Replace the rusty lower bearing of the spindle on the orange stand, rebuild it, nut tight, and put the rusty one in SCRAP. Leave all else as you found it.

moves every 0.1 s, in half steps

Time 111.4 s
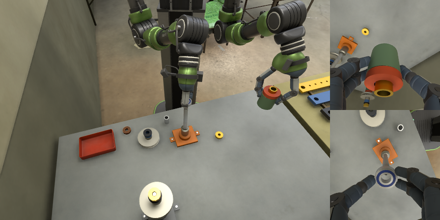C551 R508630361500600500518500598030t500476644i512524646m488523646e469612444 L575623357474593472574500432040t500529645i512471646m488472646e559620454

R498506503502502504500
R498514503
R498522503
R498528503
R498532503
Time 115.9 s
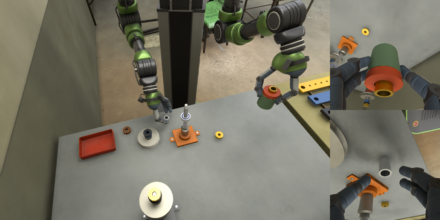C551 R487681382540591489527500596046t500468645i512531646m488531646e445619488 L575623357474593472574500432040t500529645i512471646m488472646e559620454

R498548503t500504500i500497500m500497500
R499538502t500502500
R499524502t500504500i500497500m500496500
Rt500500501i500500501m500499500
Ri500500501
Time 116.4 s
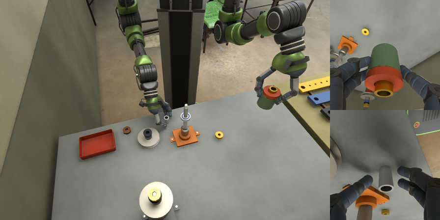C551 R487687382539591489527500596041t500471646i512529647m488529647e445619487 L575623357474593472574500432040t500529645i512471646m488472646e559620454

Rt500499500i500501500
Ri500499500
hold
Rt500509500i500491500m500492500
R499502502499500502500t500512500i500487499m500488500
Rt500512500i500487499m500488500
Rt500511500i500489500m500488500
Rt500503499i500497499m500498499
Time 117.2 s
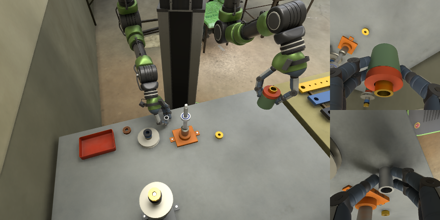C551 R487688382539592489527500596017t500482646i512517647m488517647e445619487 L575623357474593472574500432040t500529645i512471646m488472646e559620454

Rt500505497i500496498m500497498
Rt500508496i500493497m500495497
hold
R499494502
R501482503
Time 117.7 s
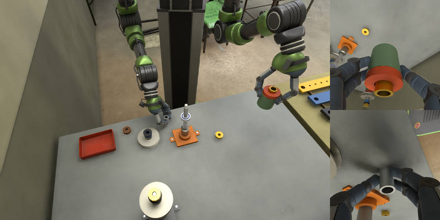C551 R487688382539592489527500596015t500484644i512516646m488516646e445619487 L575623357474593472574500432040t500529645i512471646m488472646e559620454

R502462501t500507498i500493498
R504438498500498500500i500492497m500494498
R507412493
R513390487500496500500t500508497
R518378483500496500500
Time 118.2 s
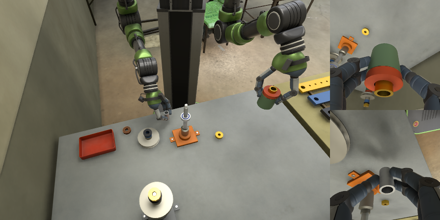C551 R488675381539592489526500597014t500484644i512516646m488516646e445619487 L575623357474593472574500432040t500529645i512471646m488472646e559620454

R520372480500494500500
R522370478500494500500
R524368478500494500500
R524370478500494500500
R526370474501494498500
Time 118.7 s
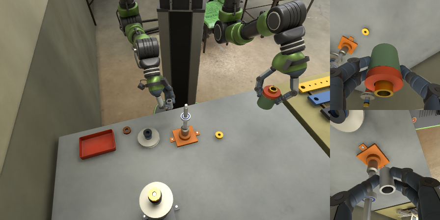C551 R492650376539592491522501597014t500484644i512516646m488516646e448620479 L575623357474593472574500432040t500529645i512471646m488472646e559620454

R530376469501494498500
R537382462500494500500
R546404456500494500500
R553434449
R553466449
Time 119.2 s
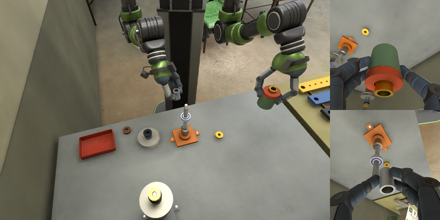C551 R500629368539592492519500598014t500484644i512516646m488516646e454619462 L575623357474593472574500432040t500529645i512471646m488472646e559620454

R548488453500498500500
R535500465
R520502480
hold
hold
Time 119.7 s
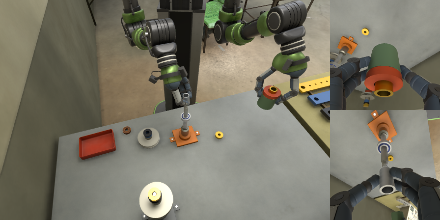C551 R507629361539592493518500598014t500484644i512516646m488516646e458617454 L575623357474593472574500432040t500529645i512471646m488472646e559620454

Ri500491497
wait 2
R498500503503500502500
R498502503506502506500
R497502501507502507500
R497504501509502508500
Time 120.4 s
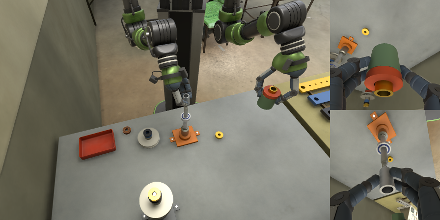C551 R507629361537593495518498598014t500484644i512516646m488516646e459616453 L575623357474593472574500432040t500529645i512471646m488472646e559620454

R497512501
R498520503
R498530503
R499534504
R498536503
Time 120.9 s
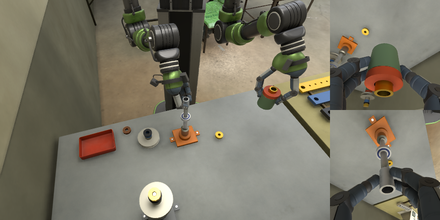C551 R507633361535594497519496598014t500484644i512516646m488516646e459616452 L575623357474593472574500432040t500529645i512471646m488472646e559620454

R498538503
R498548503
R498558503
R498562503
R498554503
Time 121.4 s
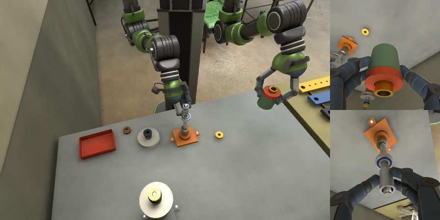C551 R507642361535594498519496598014t500484644i512515646m488516646e458617455 L575623357474593472574500432040t500529645i512471646m488472646e559620454

R498536503
Lt500465485i500530488
R498506503
hold
hold
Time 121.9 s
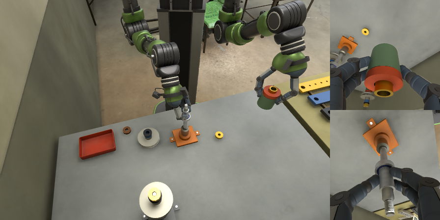C551 R507648361535594497519496598014t500484644i512515646m488516646e457618457 L575623357474593472574500432040t500529645i512471646m488472646e559620454

hold
R498500503t500507498i500490496m500495499
R498502503t500516493i500484493m500488496
R498504503t500527485i500475487m500479491
R499506502t500532481i500472485m500476488
R498514503i500472485
R498526503t500530482m500477489
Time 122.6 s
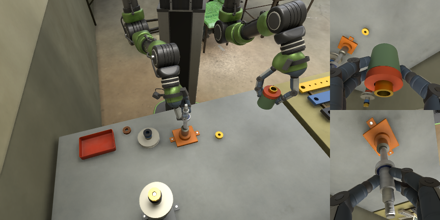C551 R507649361535594497519496598011t500486643i512515645m488514645e457618457 L575623357474593472574500432040t500529645i512471646m488472646e559620454

R497536505i500471485
R497546505t500529483
R497550505
R497552505
R497552505
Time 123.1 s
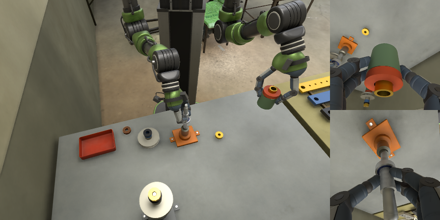C551 R507654361535594497519496598011t500487643i512515645m488514645e457618458 L575623357474593472574500432040t500529645i512471646m488472646e559620454

R497550505
R497550505
R497546505
R497538505
R496540507
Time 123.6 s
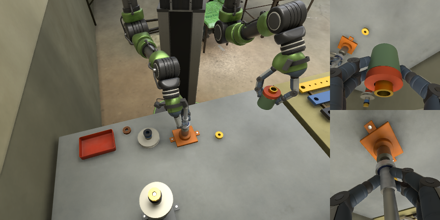C551 R507662361535594497519496598011t500487643i512516645m488514645e456618459 L575623357474593472574500432040t500529645i512471646m488472646e559620454

R496548507t500528485
R497550505
R497542505
R496530507t500530482i500473488m500476488
R496514507
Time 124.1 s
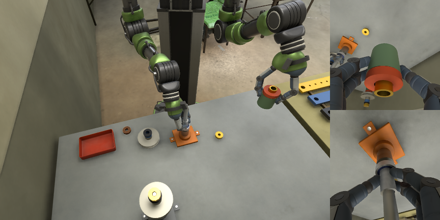C551 R507666361535593497519496598010t500487643i512516644m488513645e456618459 L575623357474592472574500432040t500529645i512471646m488472646e559620454

R496500507
R496498507
R496498507
hold
hold
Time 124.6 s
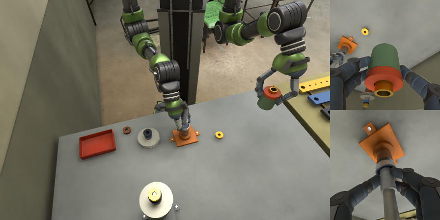C551 R507665361535594498519496598010t500487643i512516645m488513645e456618459 L575623357474593472574500432040t500529645i512471646m488472646e559620454

hold
hold
R494500506t500516493i500486496m500488495 L483494503500504500500
Rt500501500i500499500m500499500 L465496506500506500500
Rt500499500i500501500m500501500 L438496507500512500500
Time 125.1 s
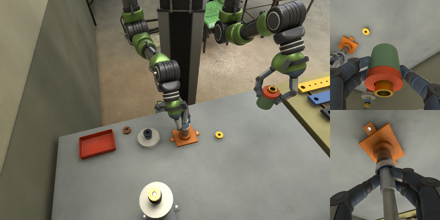C551 R507665361535594497519496598012t500486643i512516645m488514646e456618459 L574623357474593472573500431040t500529645i512471646m488472646e559620454

R494500506t500498500i500503500m500502500 L417496510500518500500
Rt500497499i500504500m500503499 L401496509500524500500
R492500504t500492500i500509500m500511499 L392498511500528500500
R481500507t500480501i500517501m500521500 L388498510500532500500
R466498509499500502500t500472501i500524501m500528500 L388498510498534499500
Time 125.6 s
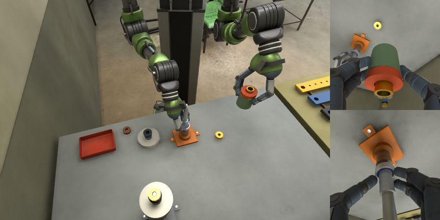C551 R506666361535594497519496598032t500475644i512525645m488525646e456618460 L556623358471593477561500421040t500529645i512471646m488472646e558620457

R439500513500506507500t500471501i500528501m500529500 L388496510498536499500
R416502514502512516500t500472501i500530501m500527500 L388496510498536499500
R400508513503520524500t500476500i500525500m500524500 L388498510501538498500
R397510507505524529500t500484500m500516500 L388498510501536498500
R399516501506528530500i500508499 L388498510500536500500
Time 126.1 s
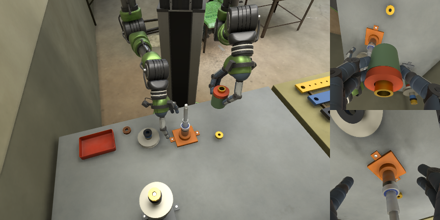C551 R491667363525597496527497596112t500435645i512564647m488564647e453619464 L534624360467593485540499408040t500529645i512471646m488472646e557620455

R402520496508530532500t500497500 L389498508500534500500
R403524491508530532500 L391498510500530500500
R407524489508526532500 L396496508500526500500
R418522489507520526500 L412496509500520500500
R435516493505516518500 L432496508500516500500
